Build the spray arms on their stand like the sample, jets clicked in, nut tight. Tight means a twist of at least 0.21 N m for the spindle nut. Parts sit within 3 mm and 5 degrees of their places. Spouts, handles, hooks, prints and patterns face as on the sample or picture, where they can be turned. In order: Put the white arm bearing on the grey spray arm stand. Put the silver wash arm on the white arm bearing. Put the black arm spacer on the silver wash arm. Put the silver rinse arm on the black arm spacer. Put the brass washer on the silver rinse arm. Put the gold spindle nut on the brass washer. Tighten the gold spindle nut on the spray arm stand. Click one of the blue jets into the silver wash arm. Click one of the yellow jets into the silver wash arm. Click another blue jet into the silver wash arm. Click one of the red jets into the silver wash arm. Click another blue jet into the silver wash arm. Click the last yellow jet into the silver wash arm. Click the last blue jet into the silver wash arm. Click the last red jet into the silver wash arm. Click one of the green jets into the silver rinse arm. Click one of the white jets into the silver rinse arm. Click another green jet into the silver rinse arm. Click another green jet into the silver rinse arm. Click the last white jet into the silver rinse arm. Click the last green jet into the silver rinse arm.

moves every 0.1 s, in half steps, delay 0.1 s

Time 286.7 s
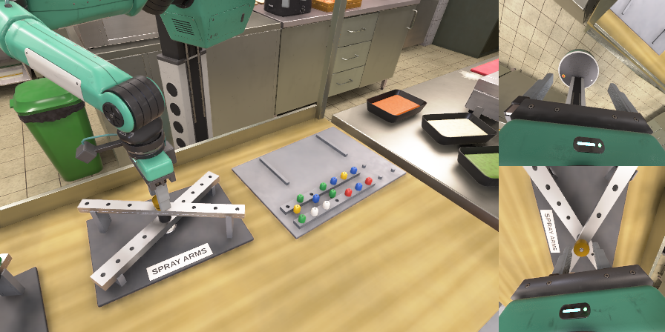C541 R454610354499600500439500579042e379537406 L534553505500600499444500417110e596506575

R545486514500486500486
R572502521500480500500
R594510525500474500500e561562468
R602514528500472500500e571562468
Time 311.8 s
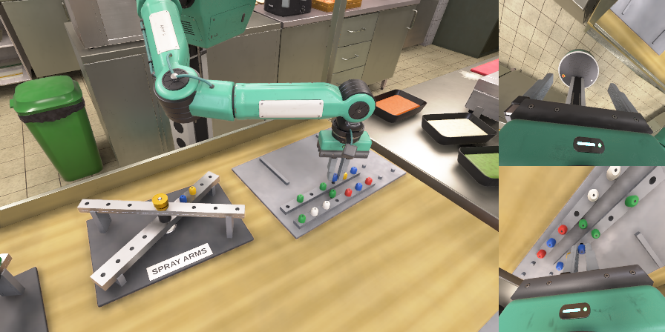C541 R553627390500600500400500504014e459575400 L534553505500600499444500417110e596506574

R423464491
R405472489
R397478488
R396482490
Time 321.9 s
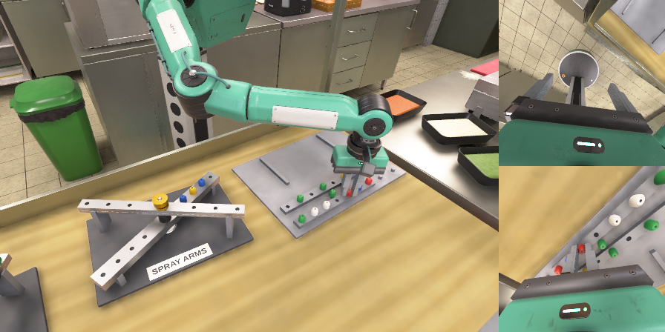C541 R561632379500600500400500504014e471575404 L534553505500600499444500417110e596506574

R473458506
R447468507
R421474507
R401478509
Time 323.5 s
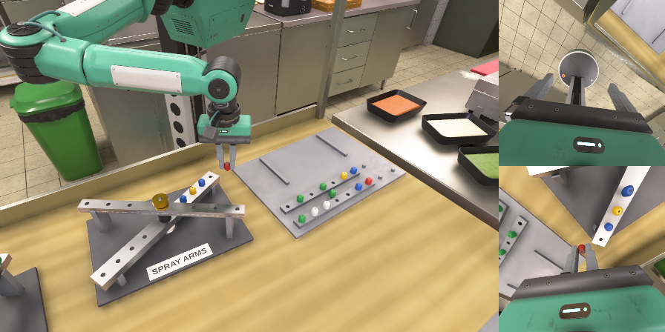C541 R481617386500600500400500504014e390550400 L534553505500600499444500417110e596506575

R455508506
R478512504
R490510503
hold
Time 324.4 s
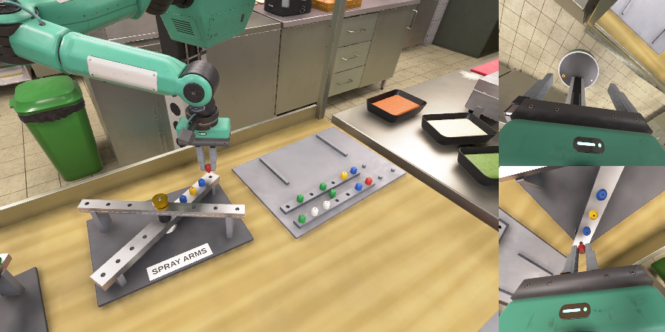C541 R474619386500600500400500504014e385545403 L534553505500600499444500417110e596506575

R502498502
hold
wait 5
R499508506
R499518508
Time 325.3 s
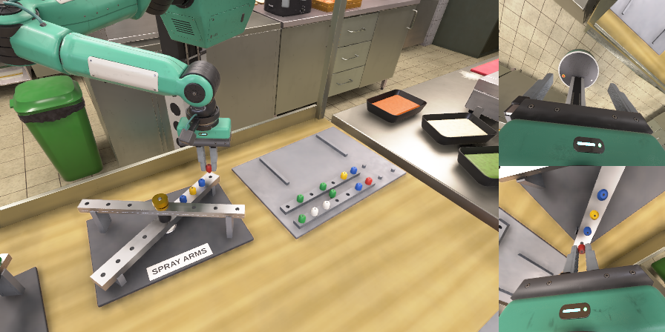C541 R475619386500600500400500504014e385546403 L534553505500600499444500417110e596506575

R499520506
R500518504
R500514504
R500512502
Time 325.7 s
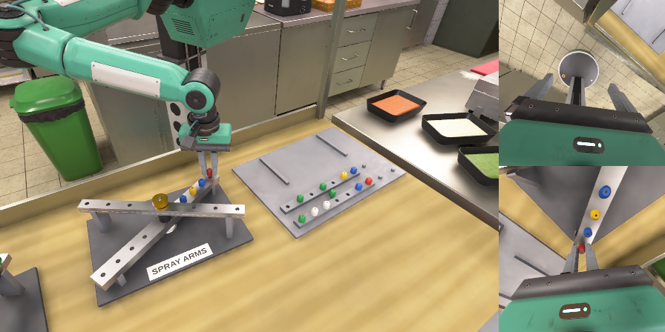C541 R475624387500600500400500504014e386547402 L534553505500600499444500417110e596506575

R500506502
hold
hold
R500500502500500500512
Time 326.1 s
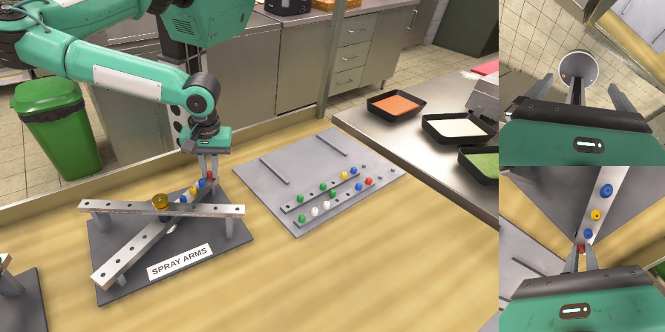C541 R475625387500600500400500504014e386547402 L534553505500600499444500417110e596506575

hold
hold
hold
R500494504
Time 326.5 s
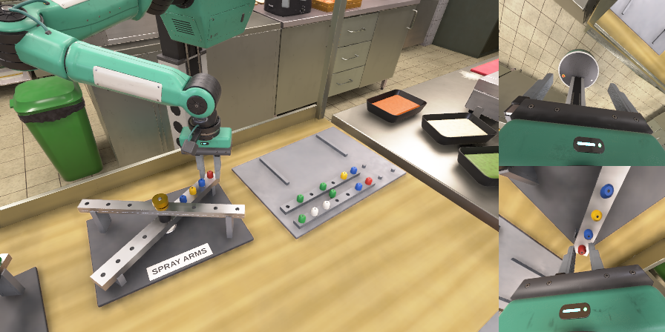C541 R475626387500600500400500504026e386548402 L534553505500600499444500417110e596506575

R500480504
R500468502
R498474502
hold
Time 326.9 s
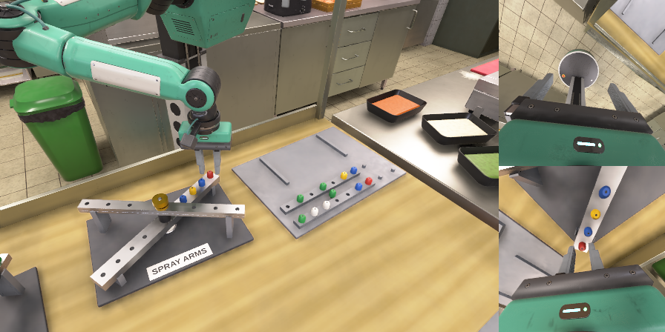C541 R475621387500600500400500504026e385546403 L534553505500600499444500417110e596506575

R500496504
R500498502500500500474
R500498502
hold
hold
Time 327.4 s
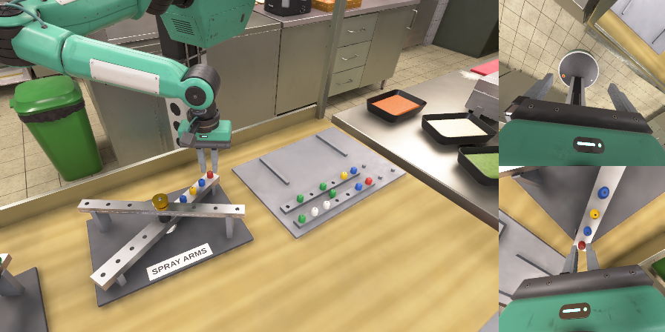C541 R475621387500600500400500504000e385546403 L534553505500600499444500417110e596506575

hold
R500508504
R500518504
R500524502
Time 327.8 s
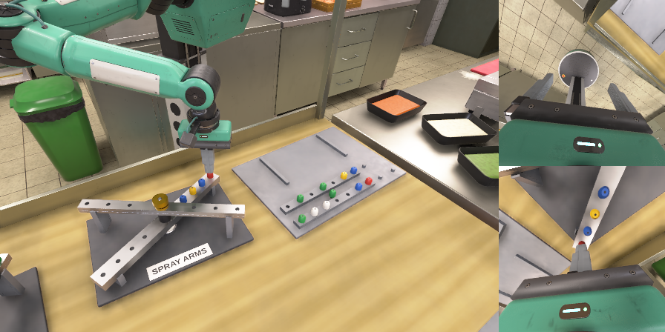C541 R475622387500600500400500504000e386547402 L534553505500600499444500417110e596506575

R500532502
R498534502
hold
hold
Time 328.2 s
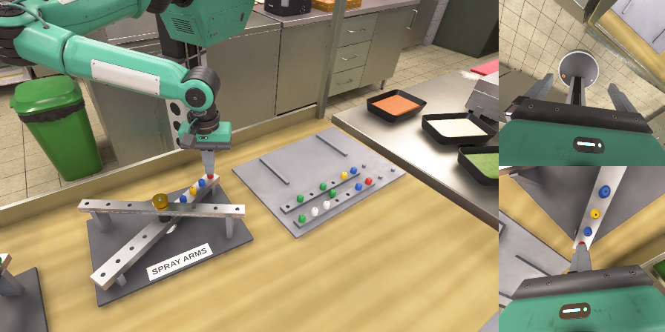C541 R475622387500600499400501504000e386547402 L534553506500600499444499417110e596506574

hold
hold
R498514502
R500494502
R512484503
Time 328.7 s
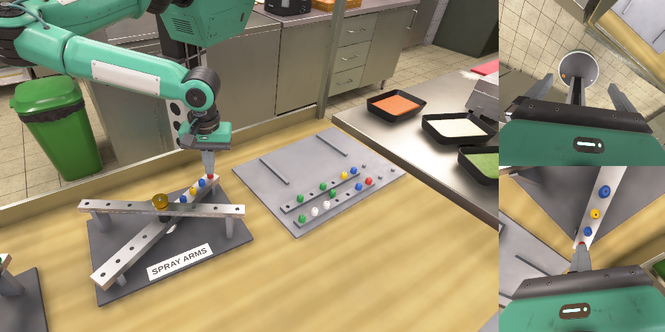C541 R475622387500600500400500504000e386547402 L534553505500600499444500417110e596507574

R528476503
R554480505
R582490504500500500528
R596498501500500500500
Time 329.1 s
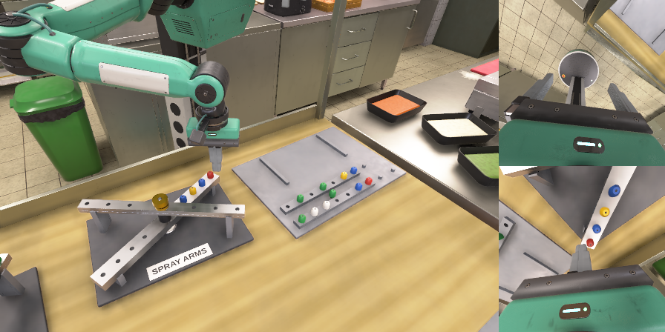C541 R484619387500600500400500504000e395555399 L534553505500600499444500417110e596506575

R602500499
R602500499
R600502501
R600502501
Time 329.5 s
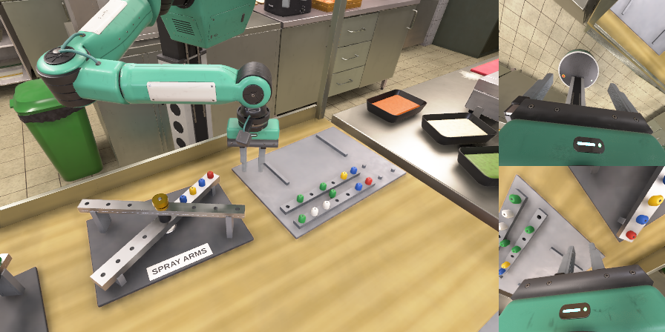C541 R507620386500600501400500504028e417568395 L534553505500600500444500417110e596506574

R602502501
R602504501
R600506501
R600506499
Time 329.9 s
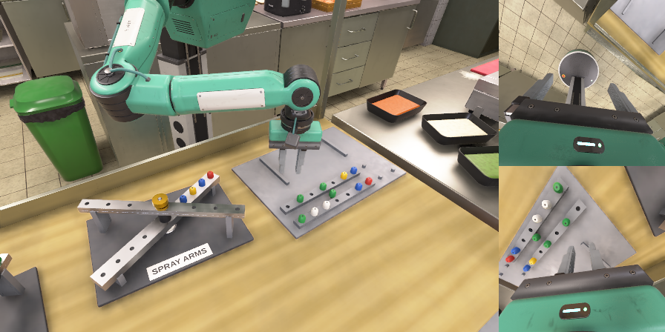C541 R529621386500600501400499504028e440574396 L534553505500600499444500417110e596506574

R600506501
R602506501
R600508501
R590508500
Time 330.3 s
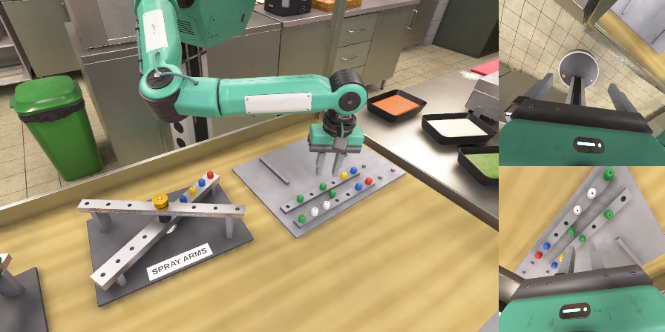C541 R552623385499600501400499504028e464574401 L534553505500600499444500417110e596506574

R576508499
R554510499
R534510501
R516504501
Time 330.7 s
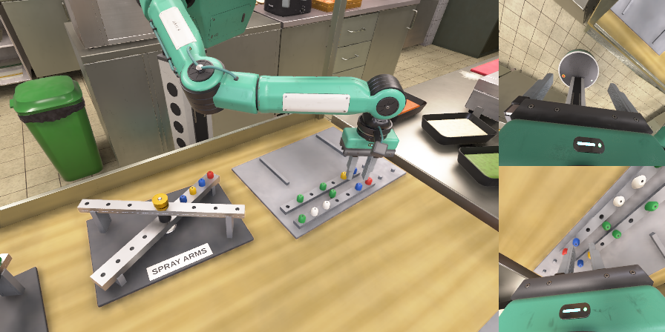C541 R568626385499600501400499504028e478573406 L534553505500600499444500417110e596506574

R502500500
hold
hold
hold
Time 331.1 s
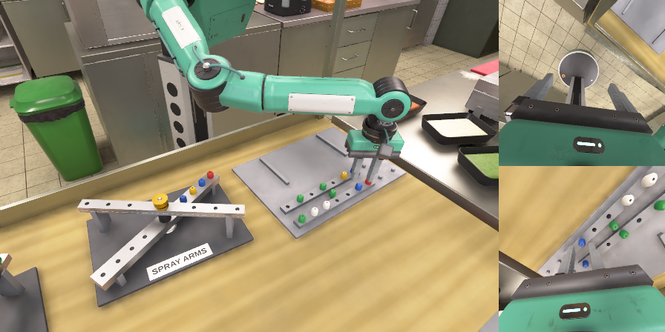C541 R569626385500600500400500504028e478573407 L534553505500600499444500417110e596506574

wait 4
R498498504
hold
R498498502
hold
hold
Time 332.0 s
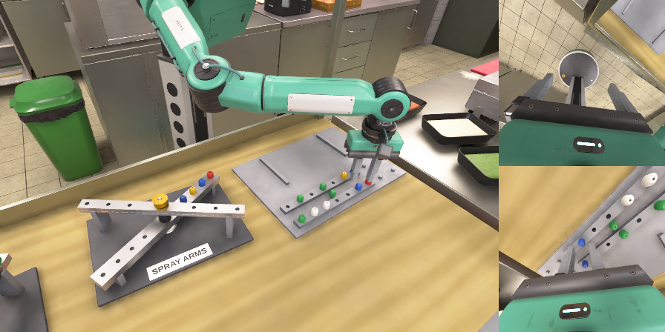C541 R569626385500600500400500504028e478573407 L534553505500600499444500417110e596506574

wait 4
R498512502
R498528502
R500532502
R500524502
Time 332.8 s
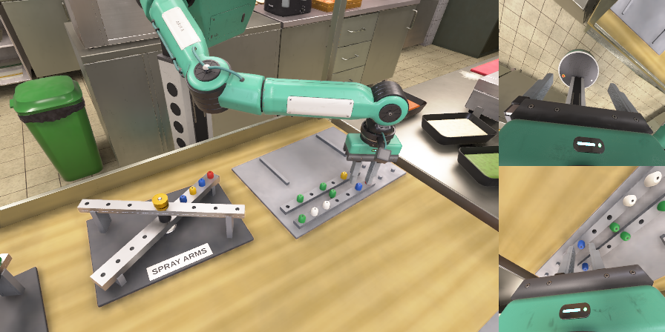C541 R568631385500600500400500504028e478575407 L534553505500600499444500417110e596506574

R498510502
R498500502
hold
R498498502500500500472
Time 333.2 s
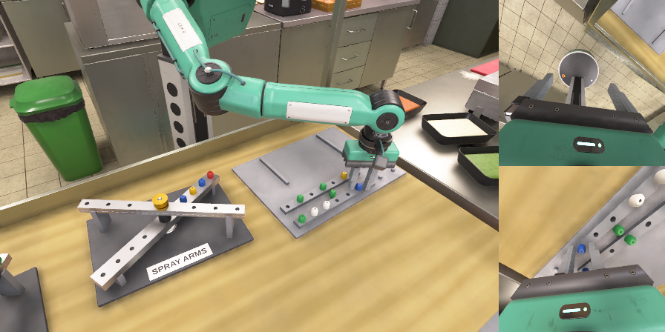C541 R569633385500600500400500504028e478575408 L534553505500600499444500417110e596506574

hold
hold
hold
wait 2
R500478502
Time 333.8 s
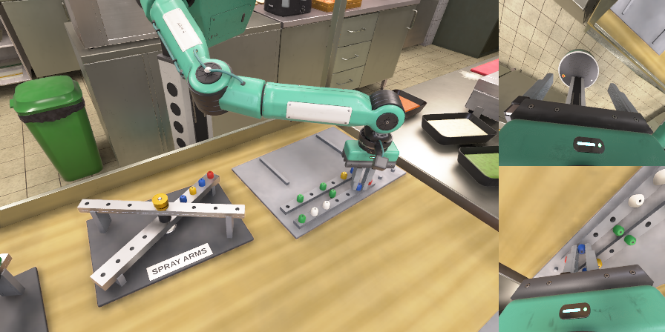C541 R569633385500600500400500504014e478575408 L534553505500600499444500417110e596506574

R496458502
R474456494
R451464485
R426468475500502500500
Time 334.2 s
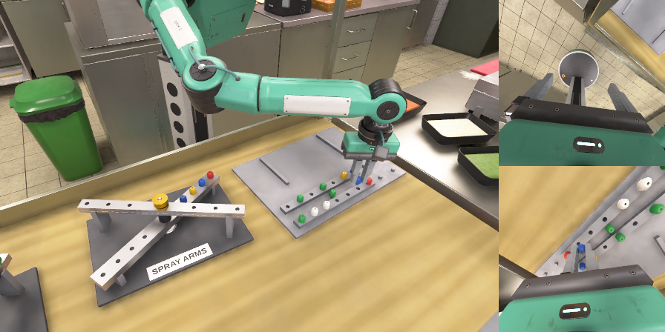C541 R563625383500600500400500504014e472573404 L534553505500600499444499417110e596506574

R408468469
R403468467500502500500
R402468469
R400470469502502500500
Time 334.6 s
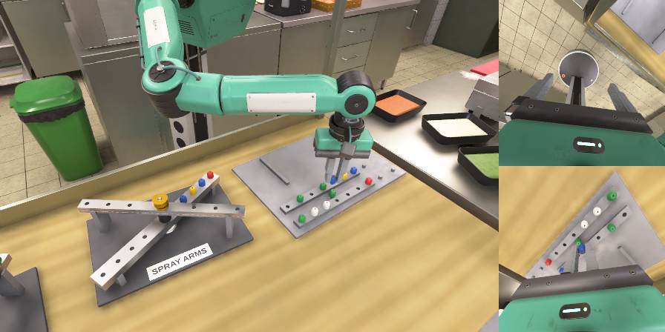C541 R543619375500600499400500505014e452570397 L534553505500600499444500417110e596506574

R400470469502502500500
R401472467
R403474467500502502500e420486495
R401474467
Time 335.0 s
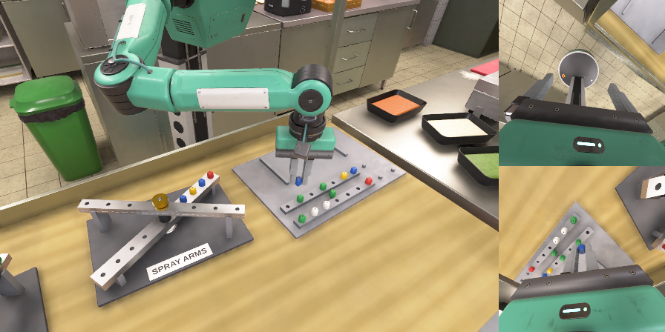C541 R521613368500600500400500507014e432567394 L534553505500600499444500417110e596506574

R400476469500502500500
R400478469500504500500
R401480467
R399484466
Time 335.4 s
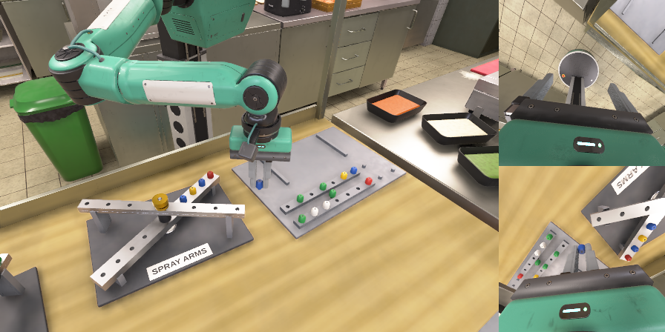C541 R499608360500600500400500509014e412560394 L534553505500600499444500417110e596506575

R399484466500502500500
R401486467
R399490466500502502500
R399496466500502502500
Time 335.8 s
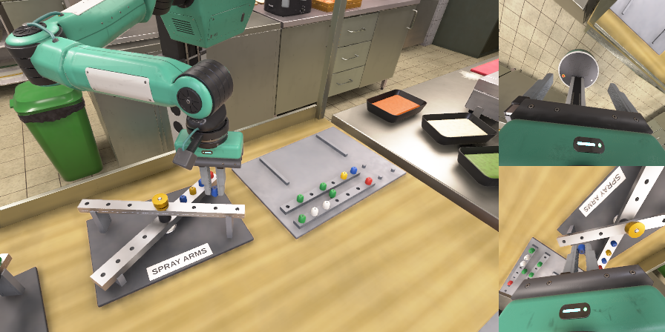C541 R476606352500600500400500510014e395551398 L534553505500600499444500417110e596506575

R399502466500502500500
R401510467500502500500
R404520469500502500500
R420536474
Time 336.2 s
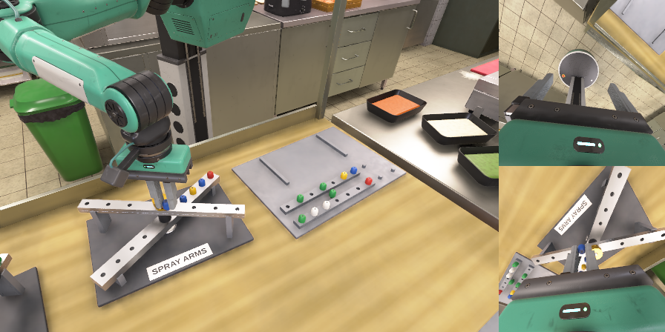C541 R454609344500600500401500511014e383542403 L534553505500600499444500417110e596506575

R440548480498502500500
R465546489
R486534499
R496516502
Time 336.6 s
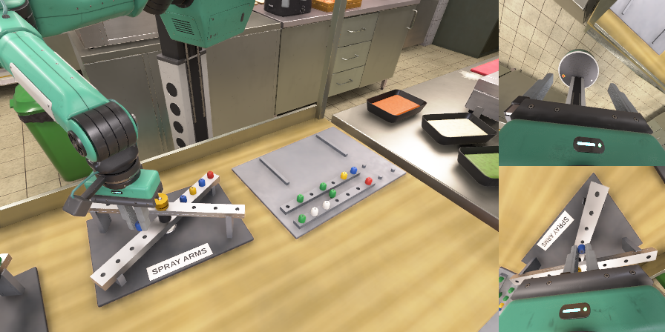C541 R446619341500600500401500512014e381541405 L534553505500600499444500417110e596506575

hold
R500498504
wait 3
R502496504
hold
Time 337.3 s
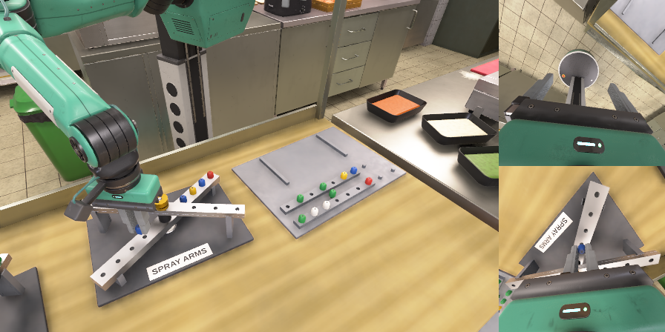C541 R446619341500600500401500512014e381541405 L534553505500600499444500417110e596506575

hold
hold
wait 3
R499512506
R501526508
